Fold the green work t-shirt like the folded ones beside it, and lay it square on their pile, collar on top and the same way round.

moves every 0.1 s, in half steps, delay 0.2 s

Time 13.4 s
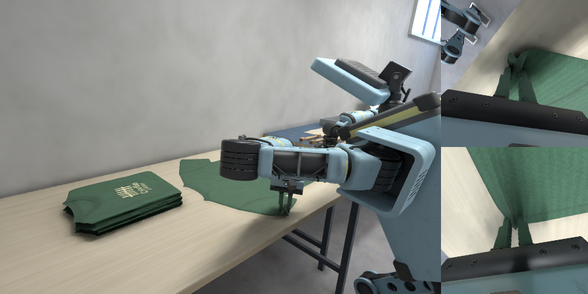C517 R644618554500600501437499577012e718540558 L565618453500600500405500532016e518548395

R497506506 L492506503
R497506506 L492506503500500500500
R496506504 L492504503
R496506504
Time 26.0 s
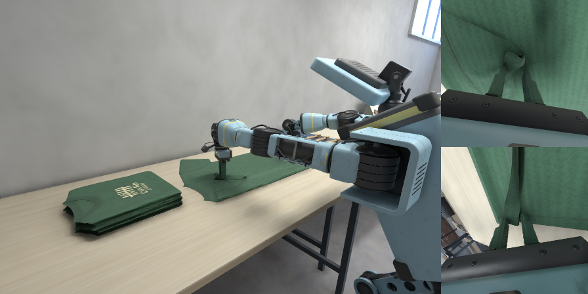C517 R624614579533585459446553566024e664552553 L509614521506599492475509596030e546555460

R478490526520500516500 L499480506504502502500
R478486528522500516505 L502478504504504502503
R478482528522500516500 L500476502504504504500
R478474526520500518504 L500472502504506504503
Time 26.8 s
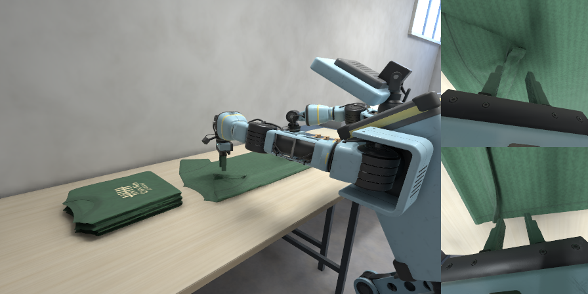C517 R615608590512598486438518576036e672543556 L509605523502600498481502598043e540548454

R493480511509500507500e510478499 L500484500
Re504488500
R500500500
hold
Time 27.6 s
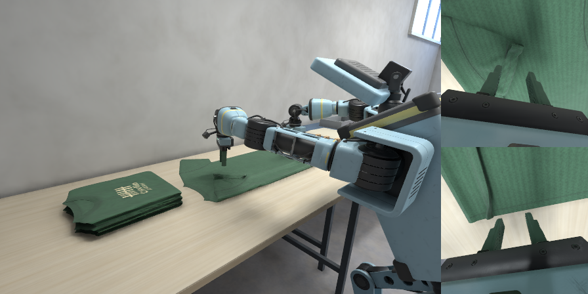C517 R612601594503600496437506577040e676538556 L509599523501600499484501599046e539546453

L497506506500500500500 B543487500
B551485500
B557483500
B559483500
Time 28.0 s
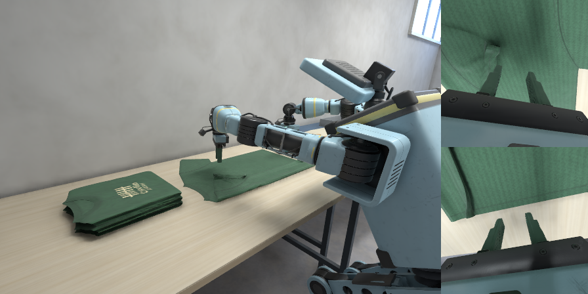C517 R607601605503600496437506577040e671538568 L504599534500600500484500599046e534546464

B558483500
B555484499
L502500498 B547486499
B537489500
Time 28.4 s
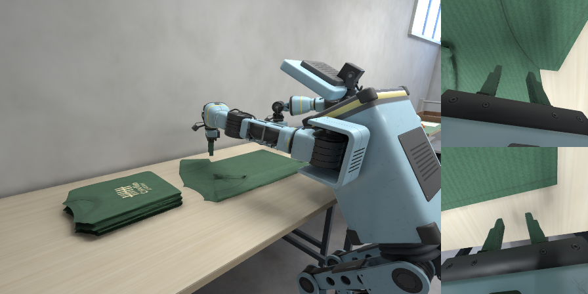C517 R595601633504600495437506577040e660538592 L492600562500600500484500599046e523546488

B526493500
B513496500
hold
hold
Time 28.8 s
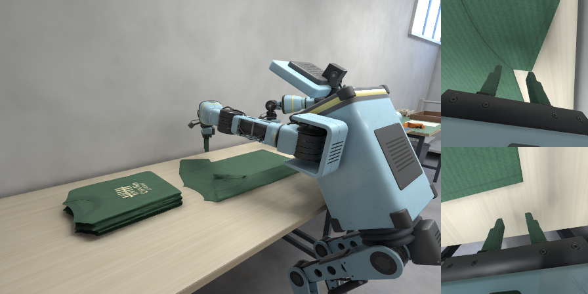C517 R589601648504600495437506577040e653538609 L487600577500600499484501599046e516546505

hold
hold
hold
hold
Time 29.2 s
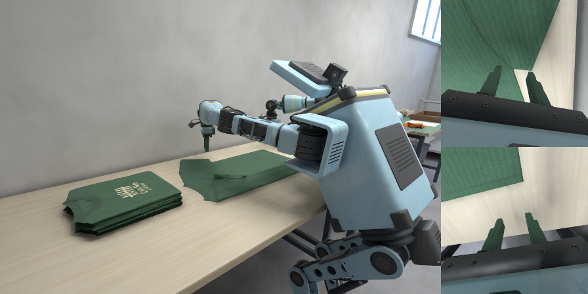C517 R590601647503600495437506577040e653538610 L487599576500600500484500599046e516546505

hold
R489504491 L488504501499500506500
R478508484502500502500 L474510504499500510497
R472512478 L468514507499502514500
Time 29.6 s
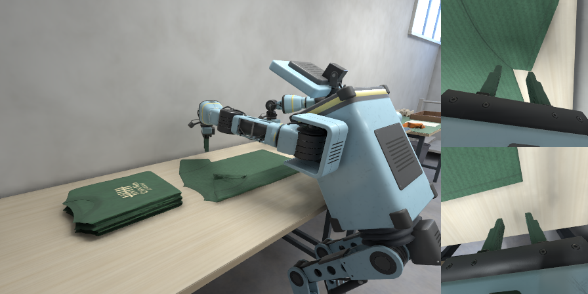C517 R589601647503600495437506577040e653538610 L487600576500600500484500599046e516546506

R470512479502500502497 L464516505498502518500
R468516477502500502497 L462518505498502522500
R470520477502500502500 L462522505496502522500
R472524480504500502500 L464524505496502522500
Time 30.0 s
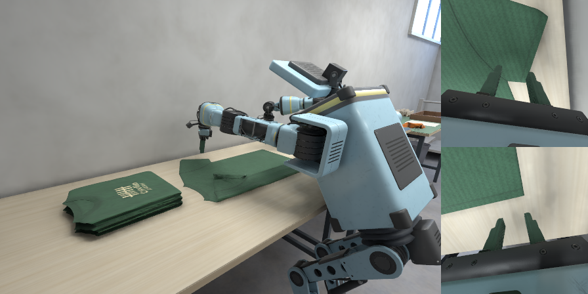C517 R584603643502600497437504577037e650538609 L480602577490599498484500599046e519547509

R476524484504500504500 L470524507498502524497
R483526485 L474524504498500522500
R487526491502500502500 L482524502497500516500
R491526495 L488524503
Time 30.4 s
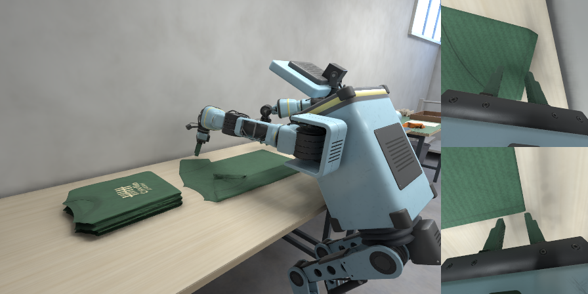C517 R577609638500600499437501578037e647540608 L472608579471596496486500599040e521550511

R496524496 L492522503
R498524496 L496520500
R498520498 L498518500
R498510500
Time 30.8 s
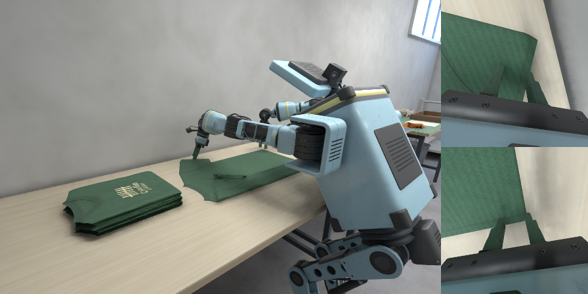C517 R576614637500600500437500577037e646543608 L470613579466594495486500599040e523554514

hold
L500500500
hold
hold
R500504500 L500502500
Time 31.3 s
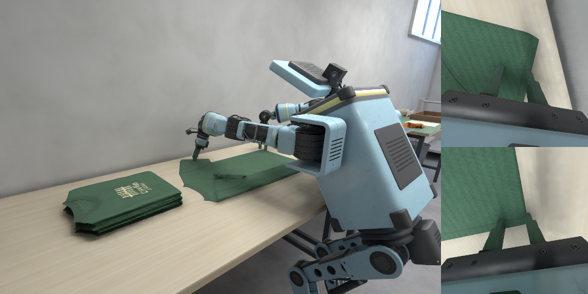C517 R575616637500600500437500578037e645544608 L469615579466594495486500599040e524555514

R500506500 L498504500
R500506500 L498506500
R500506500 L498508500
R500508500 L498506500
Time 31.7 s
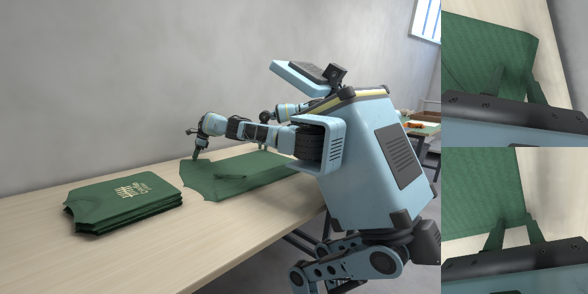C517 R575617637500600500437500578037e645545608 L469616579466594495486500599040e525556515

R500508500 L498506500
R500506500 L498506500
R500508500 L498506500
L496506500
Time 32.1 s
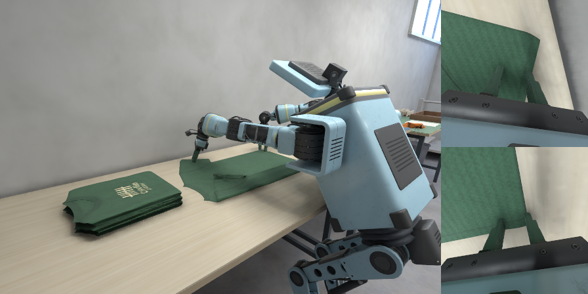C517 R575618637500600500437500578037e645545608 L469617579466594495486500599040e526557515

hold
L498506500
hold
hold
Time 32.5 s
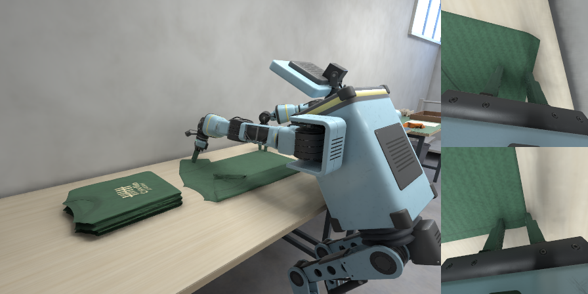C517 R576618637500600500437500578037e645546608 L469617579466594495486500599040e527558516

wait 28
R502508500
R502508498 L500508496
R504508496500500500493 L499508494500500500492
R504508496 L499508492
R504508496500500500496 L499508492500500500492
R504508496 L499508494
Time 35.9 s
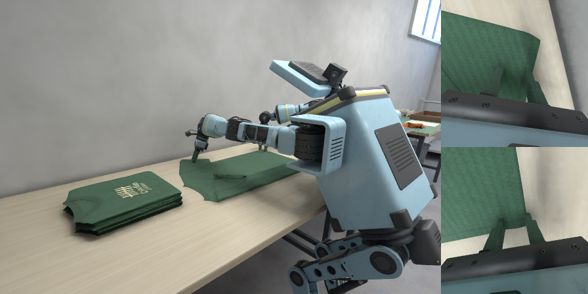C517 R576618636500600500437500578031e645545608 L469617578466594495486500599035e524557514

R504508496500500500495 L499508494500500500497
R506508495 L499508492
R504508496500500500495 L499508492500500498493
R504508496 L499508492
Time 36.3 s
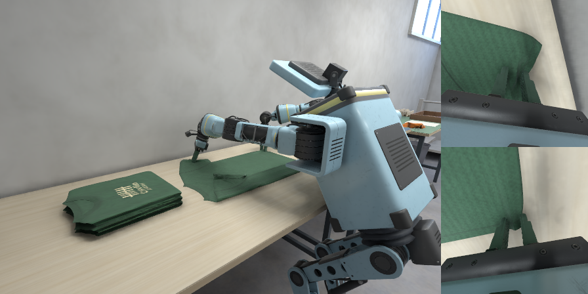C517 R577618635500600500437500578022e647545608 L469617577466594496486500599024e521556511

R504508498500500500496 L499510494498500500496
R504508496 L499508492
R504508496498500500496 L499508492500500500496
R506508495 L499508492
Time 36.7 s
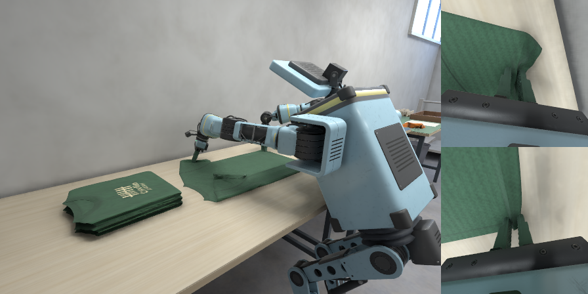C517 R577618635500600500437499578013e648544609 L469617576466594496486500599013e519555509

R504510498500500500495 L499510494500500498495
R502508498
L500508498
L500508498498500500500
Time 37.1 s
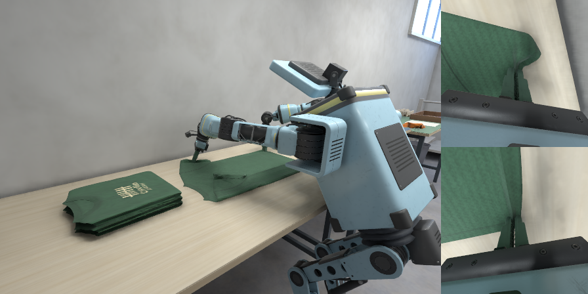C517 R578618634499600500437499578004e649544609 L469617575466594496486499599004e517554507

hold
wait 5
R502506500 L500502498
R502502500 L500494498
R502500500 L500484498
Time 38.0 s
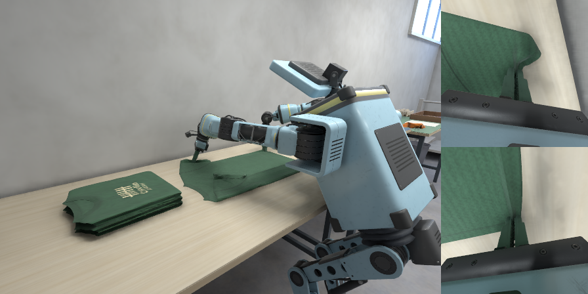C517 R578618634499600500437499578004e649544609 L469617574465594496486499599004e517554507

R502496498 L502478498
R502492498 L504474496
R502490498 L503472494
R502488498 L503468492502498498500
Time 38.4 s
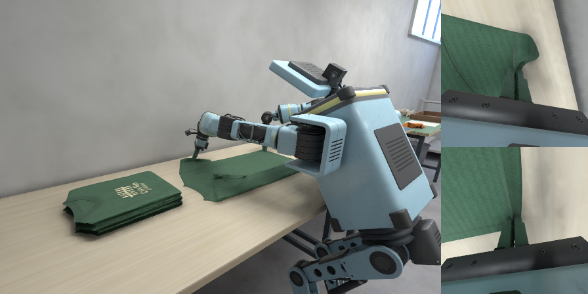C517 R578618634500600500437500578004e649544609 L469614574466594495486500599004e516553506

R502488496 L507468489504496498500
R503488494 L511468487506492497500
R505486493502498500500 L513466485506490497500
R507486493504500504500 L514464481508488497500
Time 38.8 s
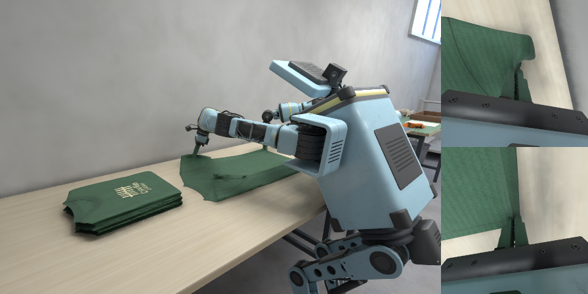C517 R579616633500600500437500578004e650542610 L470608573467594496485499599004e513549502

R507486491507500505500 L518464478510486497500
R509486489509500505500 L522464474510486495500
R509486489509500507500 L524464472510486495500
R511486487509500507500 L525466468510486495500
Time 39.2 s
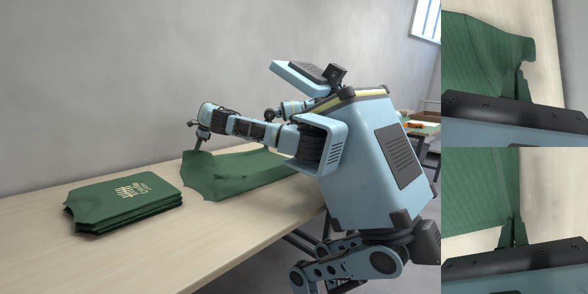C517 R580612631497600503437496577004e654539610 L474600568468595499476493597004e508544494

R513486487509500507500 L527468465510486495500
R513486485509500507500 L531470461510486495500e483470449
R515490483509500507500 L534472457510484497500e485470445
R514490481509500507500 L536476455510484495500
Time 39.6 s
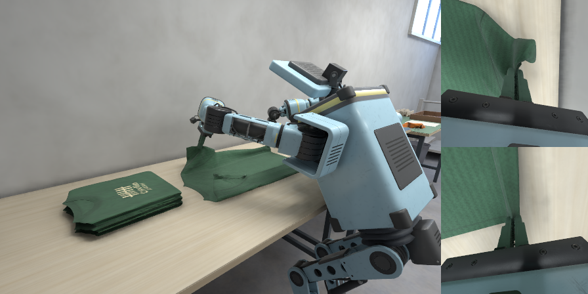C517 R582609629493599509437488577004e661536611 L478593563471596503467487593004e503540484

R516492480509498507500e528482499 L538482452510484495500
R514490481509498507500 L538484450512484495500
R516494478509500507500 L540490450512484495500
R516496480509500507500 L540494450510484495500
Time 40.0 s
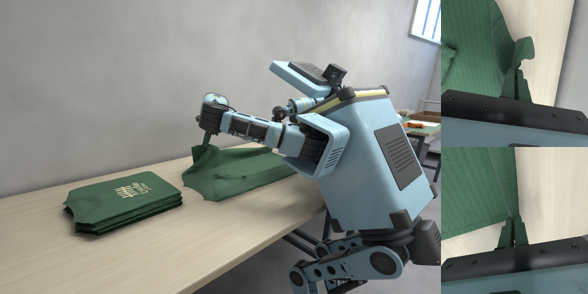C517 R586607625486598517438478575004e668532611 L487587552472596508455480587004e500535471

R516498480509500507500 L540498450510484495500
R516500480511500507500 L540504450512484495500
R516502480511500507500 L540508452512484495500
R515502483509500507500 L536514455510484495500
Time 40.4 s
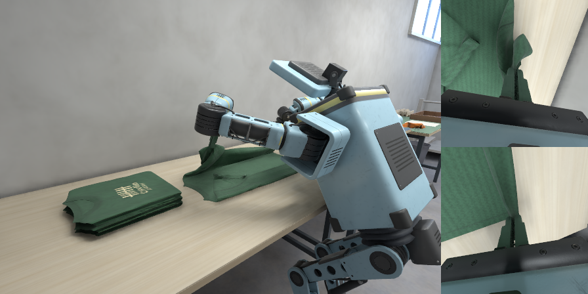C517 R589606621481596522439471574004e674530611 L495585542474596513445474580004e497536459

R515504483509500507500 L534518457510486495500
R515506485509500507500 L532522459510486495500e500510456
R513508485509500507500 L531524461510486495500e502508460
R511510487509500507500e508502499 L527526465510486495500
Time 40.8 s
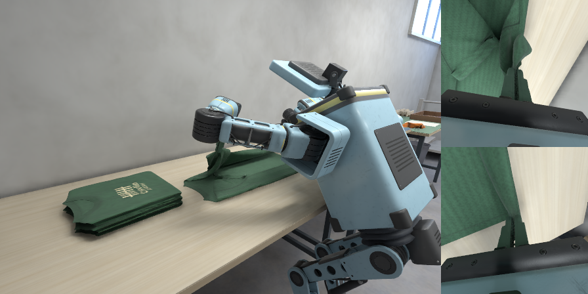C517 R593606616476592530441461571004e678530611 L504588531475595518435469569004e497539448

R509510489509500507500 L523528470510486497500
R507508489509500507500 L522530474510486497500
R509512489509500505500 L520534476510486495500
R505510493509500505500 L516532480508488495500
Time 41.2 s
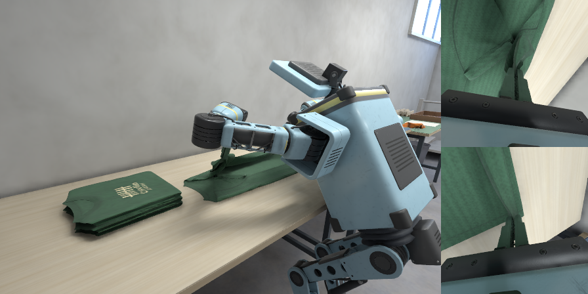C517 R595608613470589536444453568004e681531611 L510593523475594523427466559004e497541439

R505512493507500505500 L513532483508488497500
R506512495507500505500 L509532487508488497500
R504510496507500505500 L509530489508490497500
R502510498507500505500 L507528491508492497500
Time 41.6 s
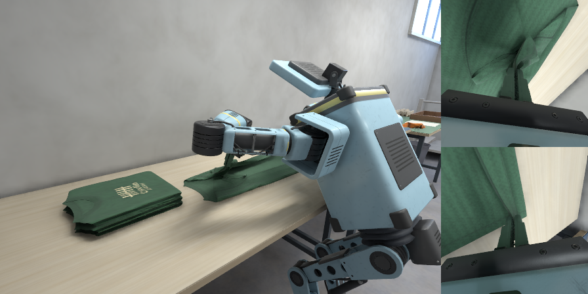C517 R596610611467585541446447566004e682533612 L514600519475593527421464549004e497545434

R502510496507500505500 L505528493506492497500
R502510498504500504500 L504526496506492497500
R502508500504500504500 L502522498506492499500
R500508500504500504500 L502520498504492500500
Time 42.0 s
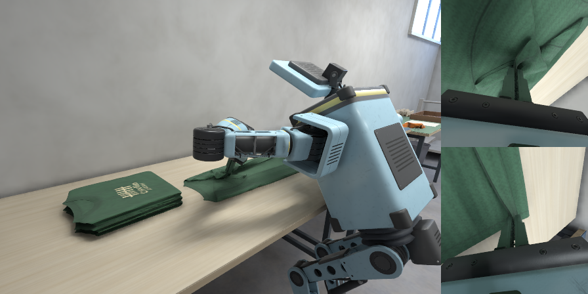C517 R597613610463582545448442563004e683536613 L516607517475592530417463542004e498549431

R500506500504500504500 L502518498504494498500
R500504500 L500510500
hold
hold
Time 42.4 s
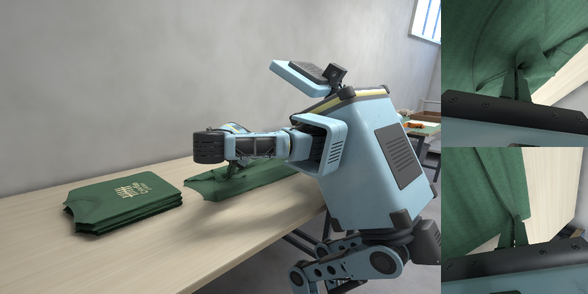C517 R597614610462580547449440561004e683538613 L516611517474591532415463536004e498551430

hold
hold
hold
L500502500
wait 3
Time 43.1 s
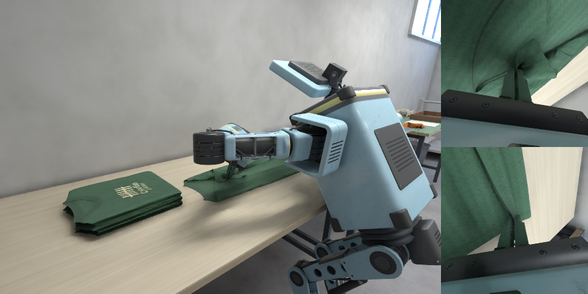C517 R597614610461579547450439561004e683538613 L516612517474591532414463536004e498551430

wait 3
R500498500 L500496500
R500496500500500498500 L500490500498500500500
R500496500498500498500 L498486500498502500500
R498494502498500498500 L496484502498504500500
R498492502498500498500 L494480505496504500500
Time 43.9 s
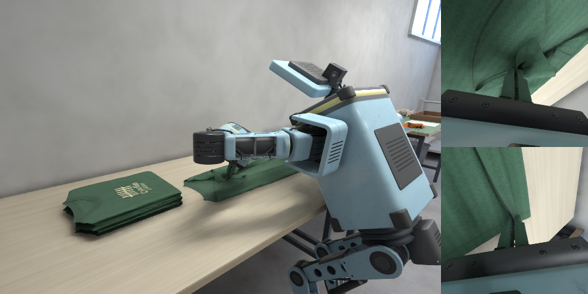C517 R597614610462580547449440561004e683538613 L516610517474591532414463536004e498551430

R498492500496500496500 L495478509496504498500
R498492502496500496500 L493476511496504498500
R496490504496500496500 L491472511494504501500
R496488504496500496500e496484496 L487468513494506501500
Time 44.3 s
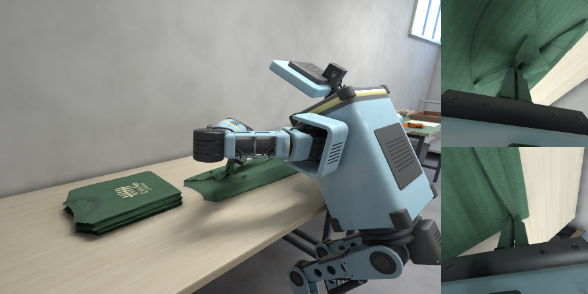C517 R597612610463582544448442563004e683536613 L515606518476592530415465540004e498549431

R496488504496500496500e496484496 L485468515494506499500
R496488504493500495500e496484496 L484466518492508497500e498476518
R495488507491500495500 L482464522492510497500
R495490509491502493500 L476462528490512497500
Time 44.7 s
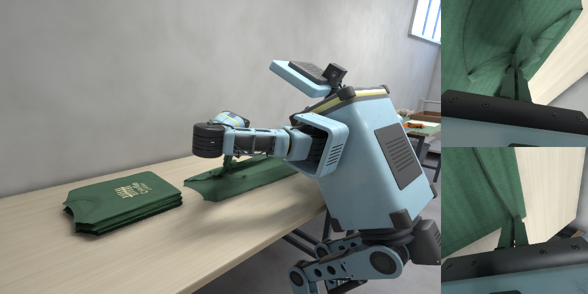C517 R596610611466584542446446565004e682533612 L513600520477593527417467545004e497547434

R493490511491502493500 L473462533490512497500
R491488511491500493500 L467462537490514497500
R491488509491498493500 L465466537490514497500
R491490509491500493500 L467474539490514497500
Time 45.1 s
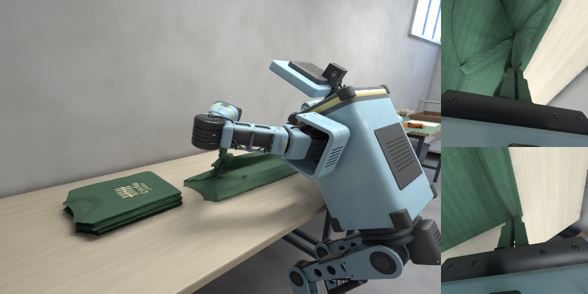C517 R595608613471589536444454569004e681531611 L507591527483596521421474555004e497542441

R491494511491500495500 L469482539490514497500
R491496511493500495500 L469488535490514497500e502488544
R491496511493500493500 L471490533492514497500e504486542
R491494509493500493500 L473492533492514497500
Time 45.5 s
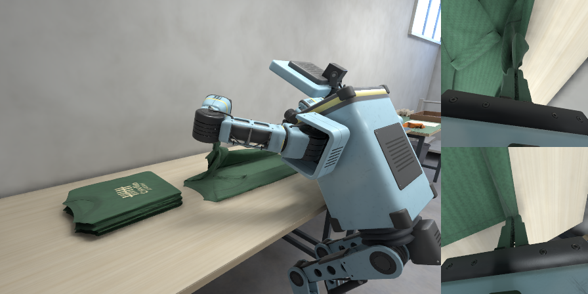C517 R593606615475592531442460571004e679529611 L500586534487598516426480564004e496539450

R493494509493500495500 L473492531492512497500
R495498509494500497500 L474496528494510497500
R495500509494500497500 L478496526494510497500
R495498507496500496500 L482498522494510499500
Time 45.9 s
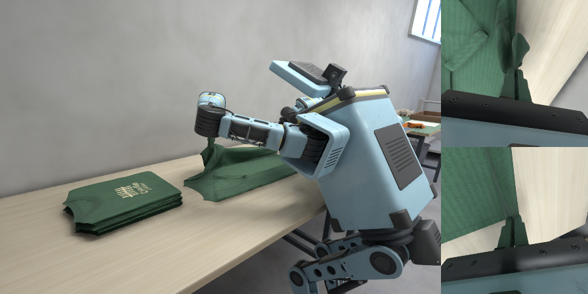C517 R591604618479595525440467573004e676529611 L493584542492599509433488573004e497537460

R496498504496500496500 L484498518496508498500
R496500504 L487500513498506498500
R498500504498500498500e492496499 L491500511498504500500
Re496494498
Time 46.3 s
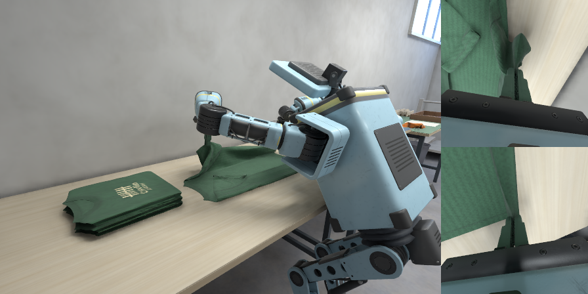C517 R590604619482596522439472574004e674529611 L489584547495600506438492578004e498537467

hold
hold
hold
hold
hold
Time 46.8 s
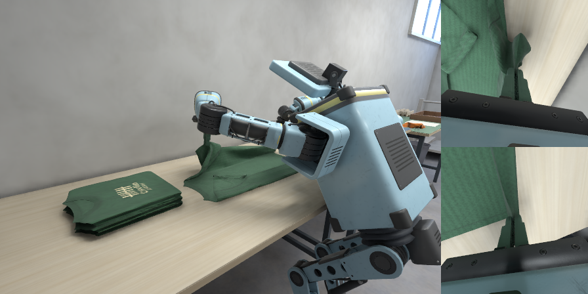C517 R590604619482596521439472574004e673529611 L489584548495600505439492579004e499537469

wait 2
R496500502498500498500 L495500507500504498500
R495500507496500496500 L489500513500508498500
R491500511495500494500 L484500522498512500500
R489500513493500493500 L481502530498516502500
R487500517491500493500 L475504534500520502500
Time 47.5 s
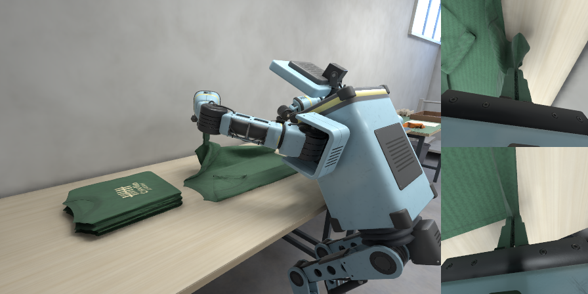C517 R589604620483597520439474575004e672529611 L488584549496600506441493581004e499537470

R485502517491500493500 L471506537500522500500
R487504517491500493500 L469510539500522502500e516502547
R485504517491500493500 L470518541503522506500e516504543
R489506515491500493500 L471526537503520506500
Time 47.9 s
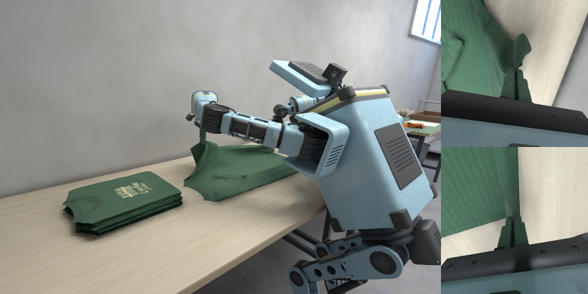C517 R586604623489598514438482576004e667530611 L482585556496600505453494588004e501538479

R489508511493500495500 L475532530502516504500
R493508509496500496500 L480528524502512504500
R495504507498500496500 L485520517502510502500
L493510509
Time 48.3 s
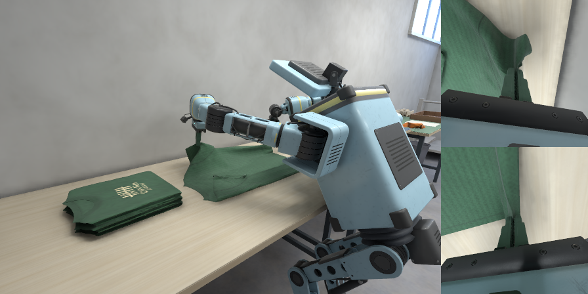C517 R584606626494599508437490577004e661532611 L476590564495600507467492594004e505540488

hold
L500500500500500502500
hold
hold
